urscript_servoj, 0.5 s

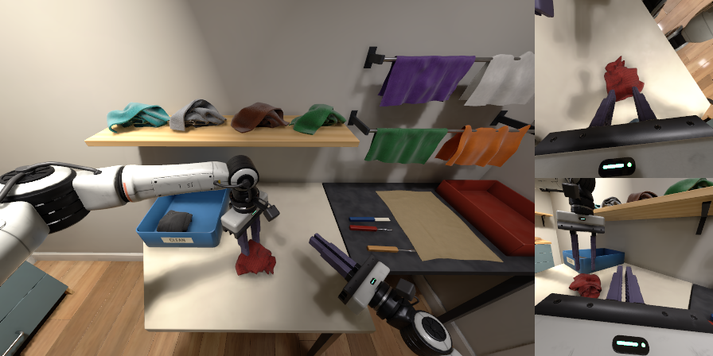R joints -24 26 -6 118 113 -22 92, 443 -137 132, 78 63 0, 63 -78 -7, 7. L joints 85 20 -95 91 -93 83 -53, 455 49 95, -3 -2 -100, -83 56 1, 40. Torso joints 394. Base. Head 0 38. Camera 156 0 576, 79 0 -61, 0 -100 0
servoj([-0.4253, 0.4596, -0.0974, 2.0580, 1.9769, -0.3905, 1.6056]) # right
rq_move(240) # right
servoj([1.4819, 0.3487, -1.6598, 1.5806, -1.6251, 1.4456, -0.9243]) # left
rq_move(176) # left
set_torso([0.394])
set_base([0.000, 0.000, 0.0000])
set_head([-0.0020, 0.6590])

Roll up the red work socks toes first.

rq_move(238) # right
servoj([1.4827, 0.3661, -1.6589, 1.6362, -1.6518, 1.4498, -0.5762]) # left
